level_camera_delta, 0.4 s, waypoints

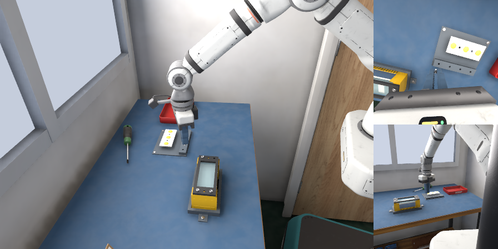R -24 508 707, 2 100 0, -20 0 98, 7. Camera 1371, -2 54 84, 100 3 0

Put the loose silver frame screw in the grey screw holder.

R491519509501533501493
